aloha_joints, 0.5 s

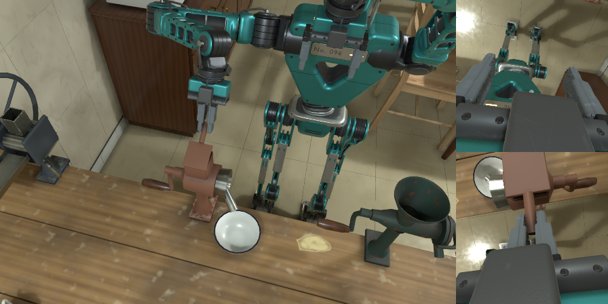R joints 118 73 -92 124 90 -89 50, 421 -300 316, 44 -1 -90, 1 -100 1, 14. L joints 148 0 -104 65 148 -104 65, 344 -42 505, 0 0 -100, 0 -100 0, 94. Torso joints 201. Camera 993 -98 1004, -59 -15 -80, -25 97 1
[2.583, 0.004, -1.815, 1.132, 2.582, -1.821, 1.130, 1.00, 2.052, 1.280, -1.610, 2.156, 1.563, -1.561, 0.864, 0.15, 0.201]

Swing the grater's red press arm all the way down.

[2.583, 0.006, -1.816, 1.134, 2.582, -1.820, 1.130, 1.00, 1.970, 1.368, -1.644, 2.287, 1.423, -1.449, 0.922, 0.11, 0.201]
